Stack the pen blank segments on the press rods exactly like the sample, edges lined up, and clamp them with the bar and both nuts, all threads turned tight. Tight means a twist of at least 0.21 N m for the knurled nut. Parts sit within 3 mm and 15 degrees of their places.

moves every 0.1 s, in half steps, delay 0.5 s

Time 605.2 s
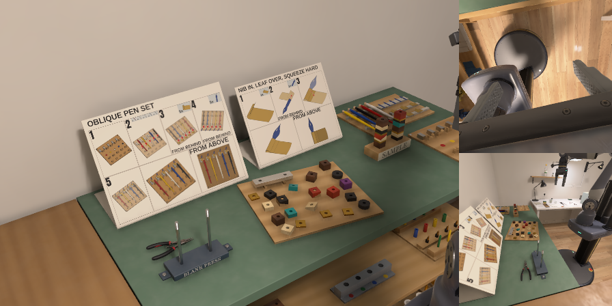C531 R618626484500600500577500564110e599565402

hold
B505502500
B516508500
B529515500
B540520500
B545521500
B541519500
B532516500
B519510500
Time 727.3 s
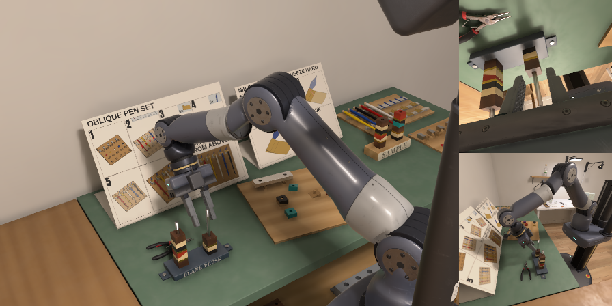C531 R475693497530585456583500556034e517607474

R581514567502470500500
R583514567502470500497
R581514567500470500497
R579516567500470500497
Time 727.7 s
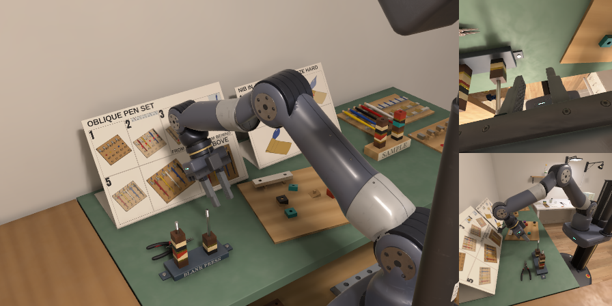C531 R491694513538585463569500572034e523607480

R577516568502470500500
R579514567502468500500
R576514566502470500500
R574512564502472500500
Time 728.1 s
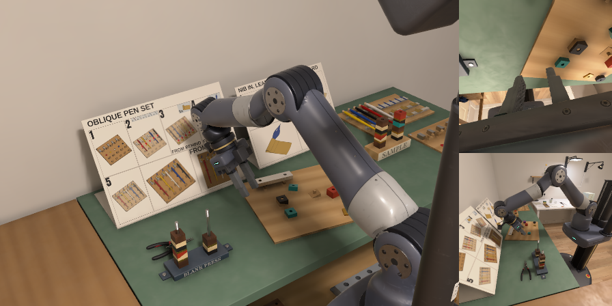C531 R508697528545585472552500586034e529607486

R560510551500476500500
R541508536500484500500
R522504519502492500500
hold
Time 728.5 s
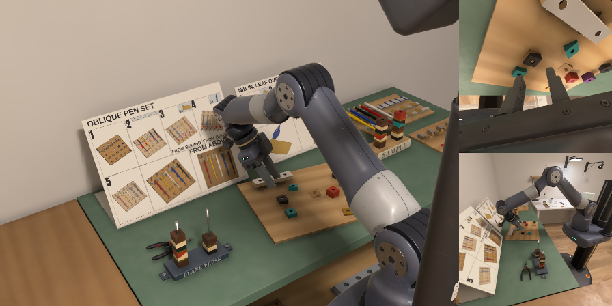C531 R525701543550585484530500595031e535608491

hold
hold
hold
hold
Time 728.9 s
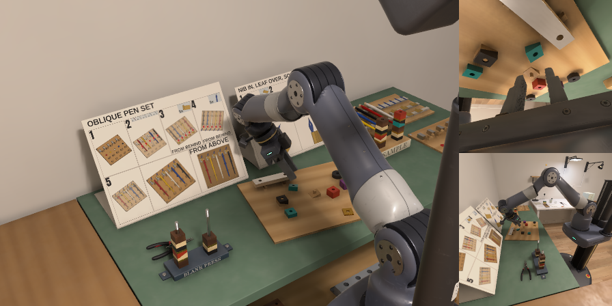C531 R537704553552585491516500599031e540609494

hold
R500498498
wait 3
R502514500
R502530500
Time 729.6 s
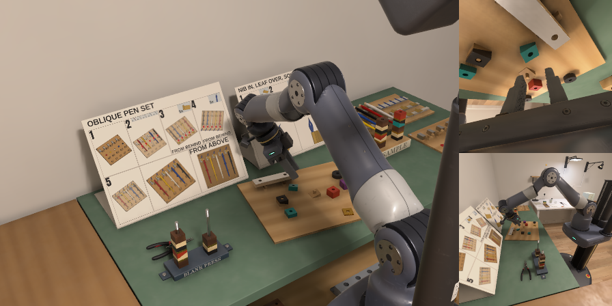C531 R537703553552585492516500599031e540609493

R502540500500502500500
R502542498
R502534498
R502520498
R500510500
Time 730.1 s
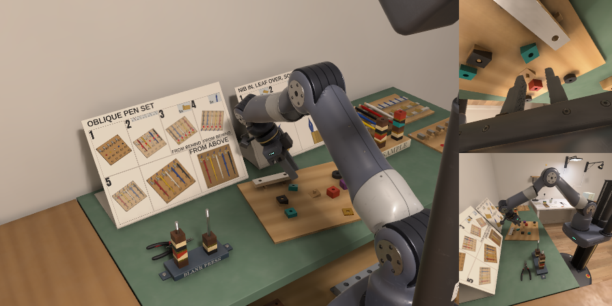C531 R537706553552585492516500599031e539611494

R500502500
hold
R502498498500500500469
hold
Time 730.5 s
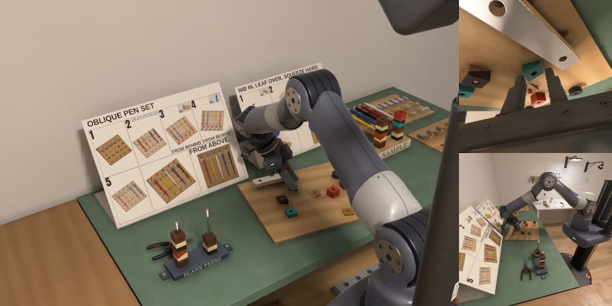C531 R537713553552585491517500599031e538615496

hold
hold
hold
hold
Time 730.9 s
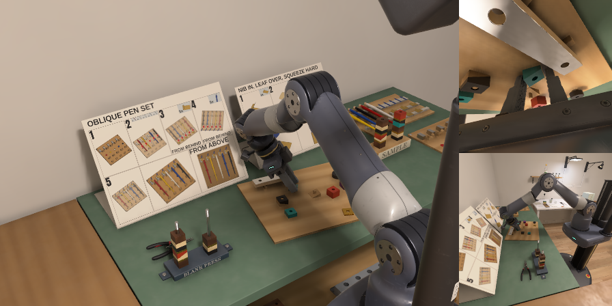C531 R537715553552585491516500599031e538616497

R502476498
R497454494500502500500
R479440473500510500500
R459438450500518500500
R446444434500522500500
R441452427498526500500
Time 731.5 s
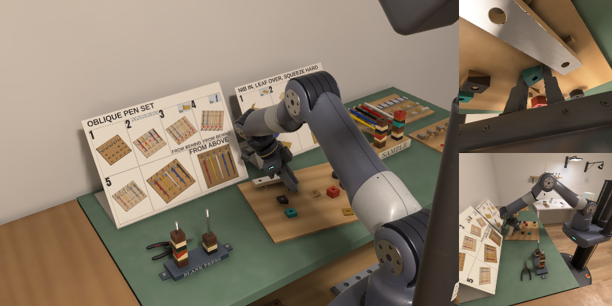C531 R537713553552585491516500599025e538615496

R436454426498528500500
R436454424500528500500
R436456424500528500500
R436454424498528500500
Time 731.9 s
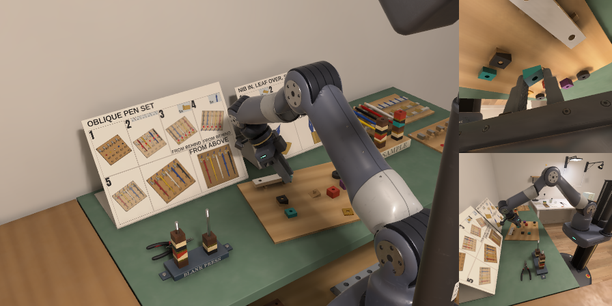C531 R528700544551585486528499596025e536606490

R436454424498528500500
R436456426500528500500
R434456426500528502500
R434458424498528502500
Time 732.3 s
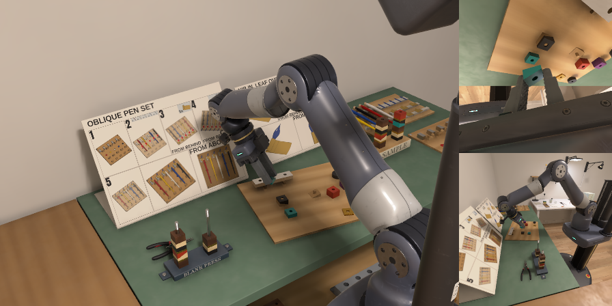C531 R514690528547585476547499588025e532600482

R434464422498528500500
R432472423500530500500
R432486423500530500500
R437502428500528502500
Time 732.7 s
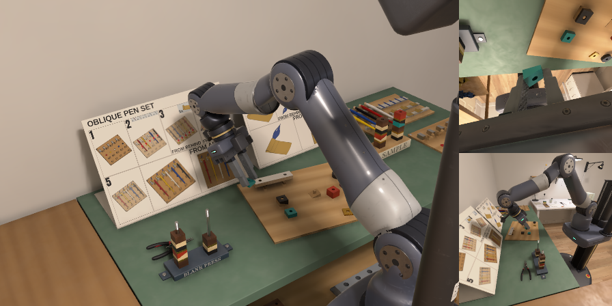C531 R500681511541585467564499577025e529595474

R455520449498520502500
R479528473498510502500
R495522493
hold
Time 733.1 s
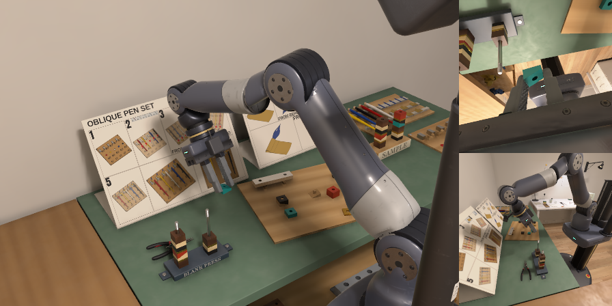C531 R485675494533585458579499561025e525593467

hold
hold
hold
hold
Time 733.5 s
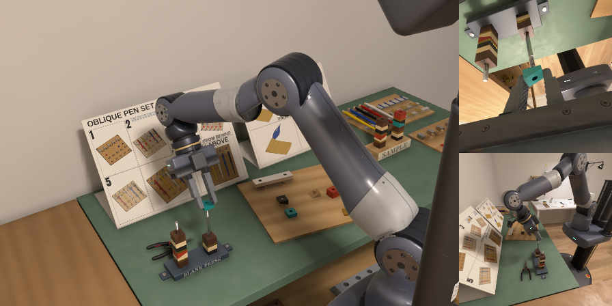C531 R478679487528585455585500553025e523594465

hold
R504498499
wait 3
R502500500
R502504500
R502510500
R504516499
R504528499
R502544500
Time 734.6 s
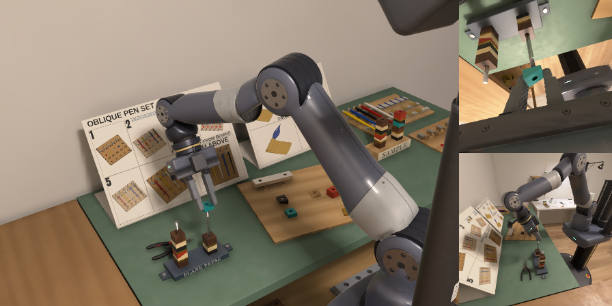C531 R478679487528585455585500553025e523594465

R502566500
R502576500
R502560500
R502538500
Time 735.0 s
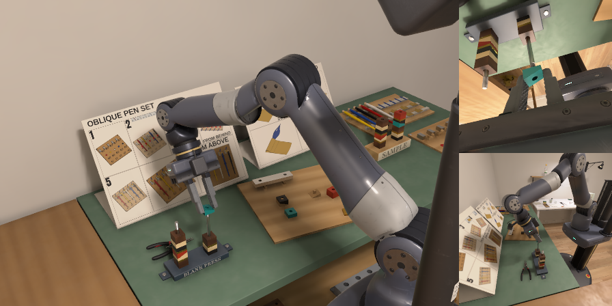C531 R478683487528585455585500553025e522595466

R502516500
R502504500
hold
hold
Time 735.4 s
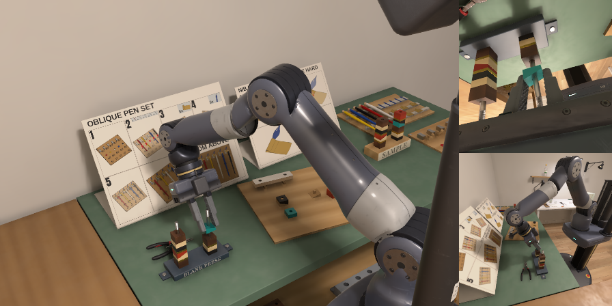C531 R478698487528585455585500553025e518602469

R502500500500500500511
hold
hold
hold
hold
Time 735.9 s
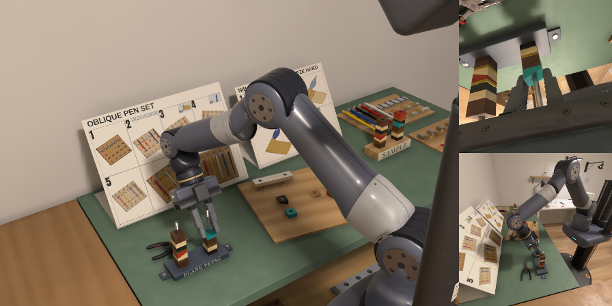C531 R478700487528585455585500553025e517603470

hold
R494482513
R487468531
R492460556500502500500
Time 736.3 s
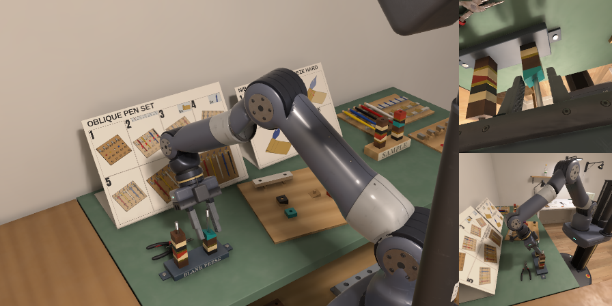C531 R478701487528585455585500553036e517603470

R505460574500504500500
R532474582500506500500
R557492581500508500500
R572504577500510500500
R577508570500510500500
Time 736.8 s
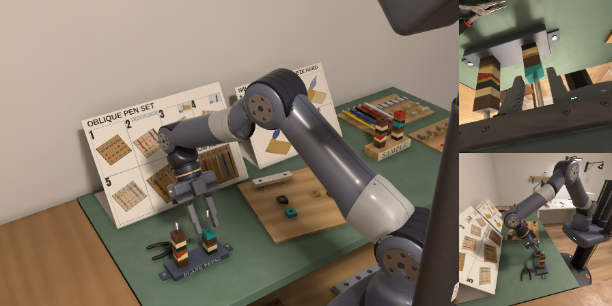C531 R476696492528585455585500553036e517605472

R582514563500508500500
R587520556502508500500
R589524547502508500500
R593524543500508500500
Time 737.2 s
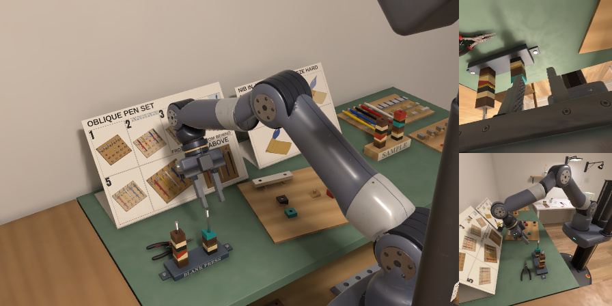C531 R482692508526585454587500549036e521608479

R592526539500508500500
R588526538502508500500
R572522530502506500500
R552516519500506500500
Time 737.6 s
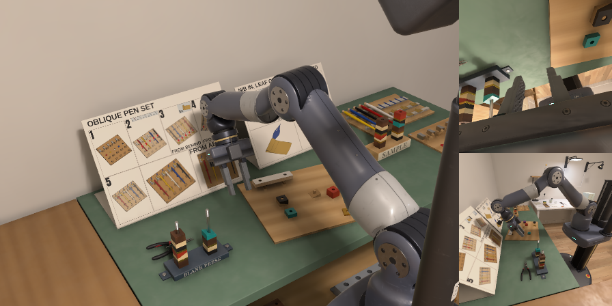C531 R500695522523585452590500543036e531609488

R528508509
R509500503
hold
hold
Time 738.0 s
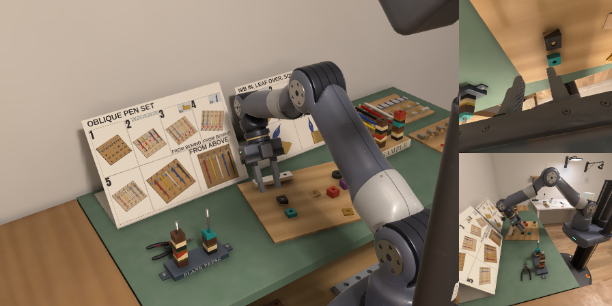C531 R522702533519585451593500536036e543610495

hold
hold
hold
R499498496
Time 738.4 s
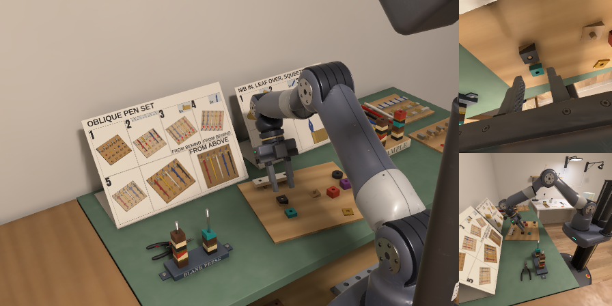C531 R527704535518585450594500534036e545610497

hold
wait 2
R502518500
R502538500
R500538500
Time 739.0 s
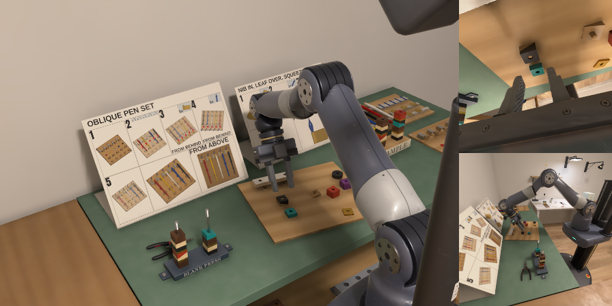C531 R526703535518585450594500534036e545610496

R500528498
R502514498
hold
hold
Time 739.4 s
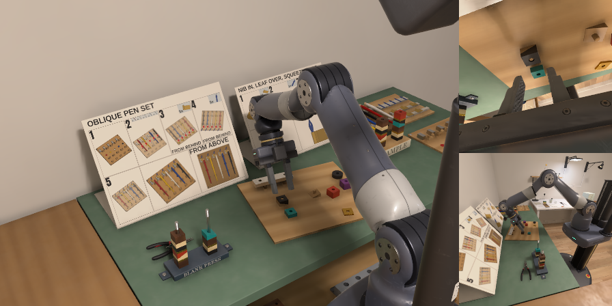C531 R526706535518585450594500535036e544611497

R500498498500500500464
hold
hold
R502500500
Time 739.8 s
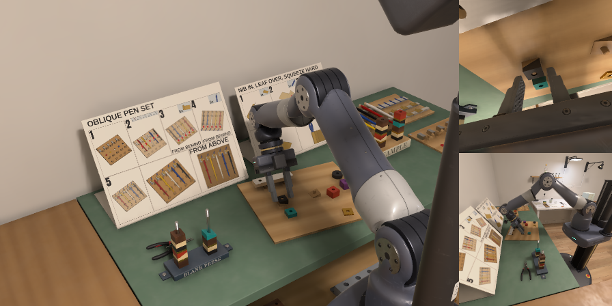C531 R526712535518585450594500534036e544615499

hold
hold
hold
hold
hold
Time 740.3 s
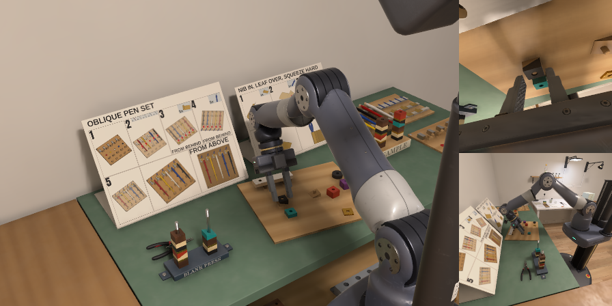C531 R526712535518585450594500535028e544615499

hold
R500478498
R497458494
R482442479502498500500
R465434459500496500500
R450438446500494500500
R443446441500492500500
R440448437498492500500
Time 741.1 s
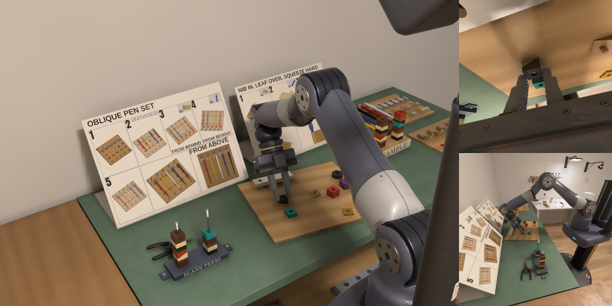C531 R526710535518585450594500534025e544614498

R440448435498492500500
R438450438500494500500
R441450439500494500500
R440450437498492500500
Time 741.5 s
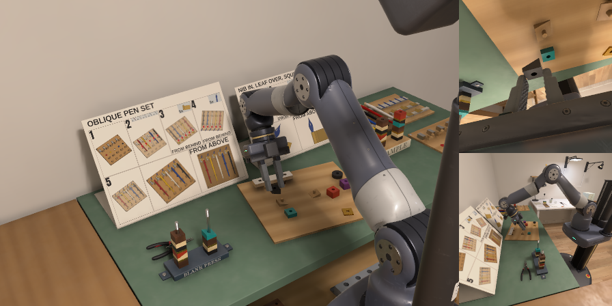C531 R519697527520585451593500537025e541604490

R440452437498492500500
R438456438500492500500
R438464436500492500500
R435478432500492500500
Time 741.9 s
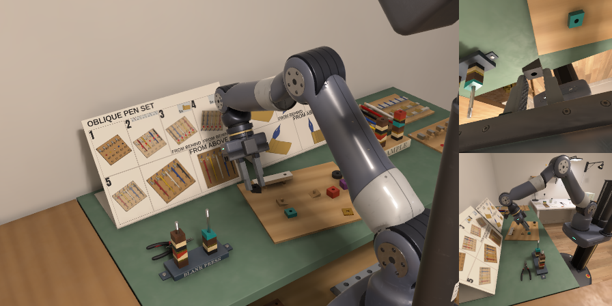C531 R503685512523585453590499543025e534595478

R440496437498492500500
R460516458
R482528481
R497520494500500502500
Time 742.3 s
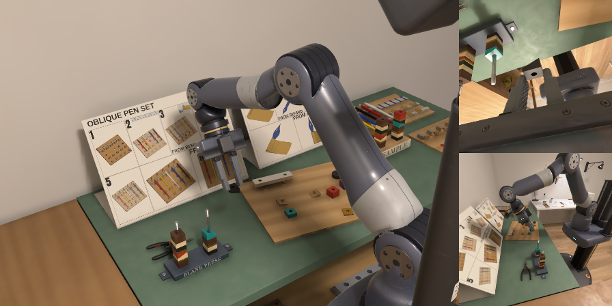C531 R490675498527585454587499549025e529591468

hold
hold
hold
hold
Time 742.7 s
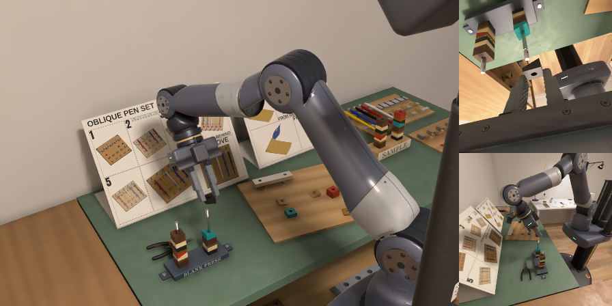C531 R478676487529584455585499553025e523593465

hold
R504500499
hold
hold
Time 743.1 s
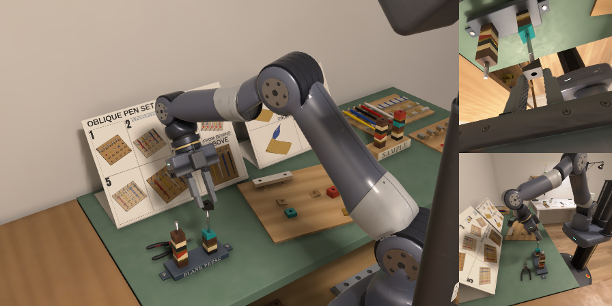C531 R478677486528585455585500553025e523593465

hold
R504502501
R504508501
R502512500
R502516500
R502526500
R502538500
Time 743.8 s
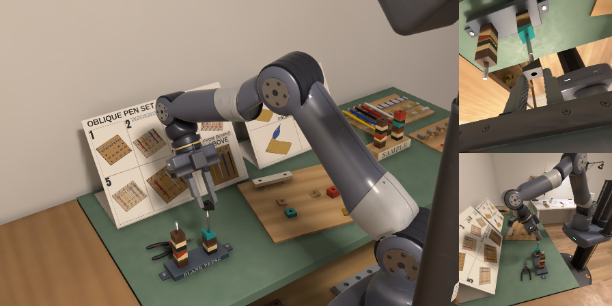C531 R478678487528585455585500553025e523593465

R502554500
R502566500
R502554500
R502532500
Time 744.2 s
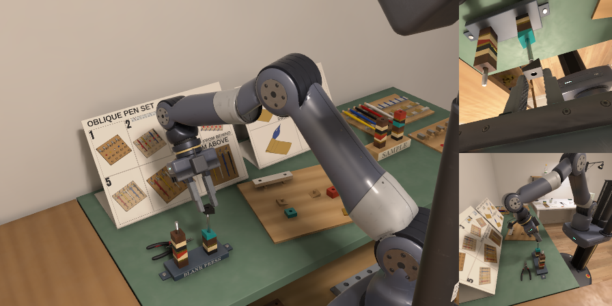C531 R478682487528585455585500553025e522595466

R504512499
hold
hold
R502502500500500500510
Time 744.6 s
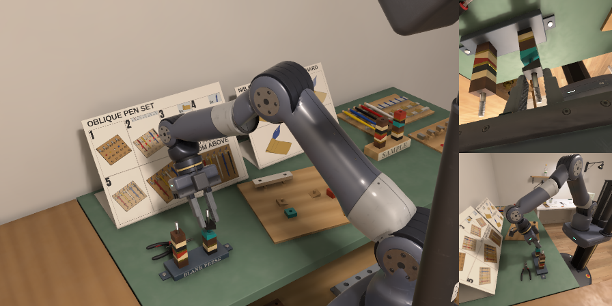C531 R478694487529584455585500553025e519599468

hold
hold
hold
hold
